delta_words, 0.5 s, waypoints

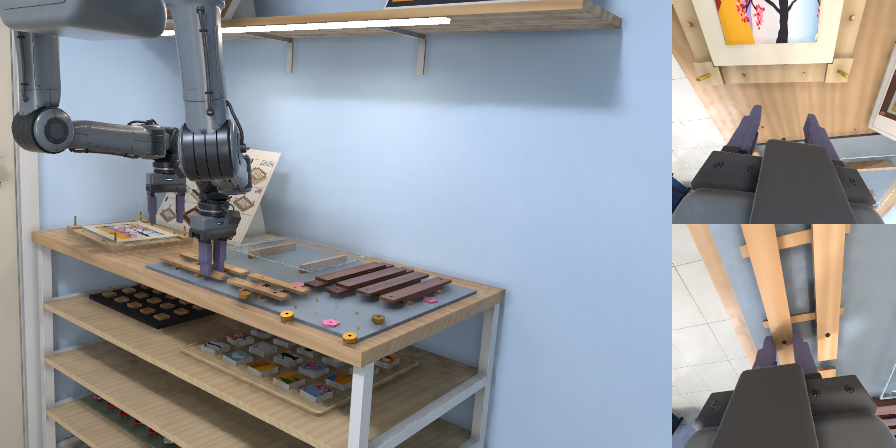R -257 369 1352, 0 100 0, 63 0 77, 27. L -435 316 1627, 2 100 -3, 85 0 53, 62. Base. Camera 402, 1 18 98, 100 -6 0

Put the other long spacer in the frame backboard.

R right 4 up 46 near 4 cw 1 close 27 L right 14 near 18 tipaway 1 cw 21 close 24 B500500500
